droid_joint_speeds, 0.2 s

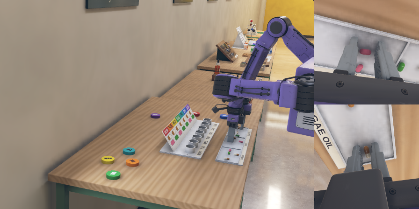R joints 134 3 -6 115 14 -22 -106, 434 -292 10, 0 0 -100, 99 13 0, 18. L joints 87 0 73 85 63 86 77, 411 -96 10, 0 0 -100, 27 -96 0, 30. Torso joints 788. Base. Camera -116 1664 660, 45 -85 -27, -87 -48 6

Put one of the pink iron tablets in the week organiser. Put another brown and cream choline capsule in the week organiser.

[-0.01, 0.00, 0.00, -0.01, 0.00, -0.01, 0.00, 0.91, 0.00, 0.00, 0.00, -0.01, 0.00, 0.00, -0.01, 0.82, 0.000, 0.000, 0.000, 0.00]
